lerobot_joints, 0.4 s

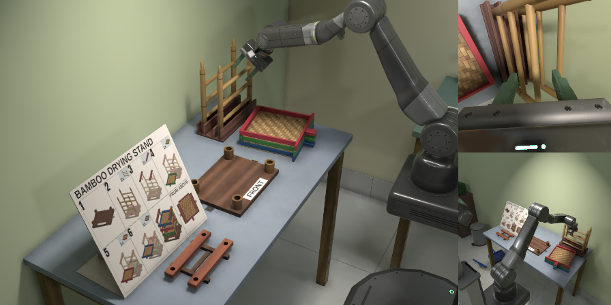R joints 5 50 58 3 35 -95, 809 -123 241, 60 -2 -80, 80 -3 60, 55. Torso joints 491. Base. Camera -87 1632 1253, 39 -72 -57, -88 -47 -1
{"j1.pos": 4.9, "j2.pos": 49.8, "j3.pos": 58.4, "j4.pos": 3.1, "j5.pos": 35.3, "j6.pos": -94.9, "grip.pos": 50, "t1.pos": 491.3, "forward.pos": 0.0, "left.pos": 0.0, "turn_left.pos": 0.0}

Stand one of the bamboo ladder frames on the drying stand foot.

{"j1.pos": 4.9, "j2.pos": 57.1, "j3.pos": 52.2, "j4.pos": 3.6, "j5.pos": 33.7, "j6.pos": -95.1, "grip.pos": 14, "t1.pos": 491.3, "forward.pos": 0.0, "left.pos": 0.0, "turn_left.pos": 0.0}
